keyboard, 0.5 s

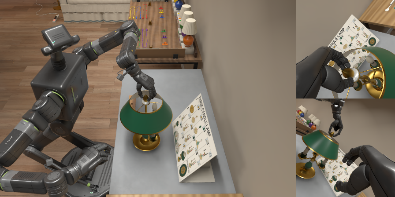R -194 857 555, 43 76 48, 51 -65 57, 49, tips 15 15 124, 24 79 125, 6 78 125, -10 40 66, -22 39 60. L -15 824 884, 0 100 1, -93 0 37, 24, tips 16 -27 124, 24 -66 125, 7 -67 125, -10 -42 56, -22 -42 51. Base. Camera 1197, 0 69 73, 100 0 0

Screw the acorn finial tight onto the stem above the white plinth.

L> d1 q25
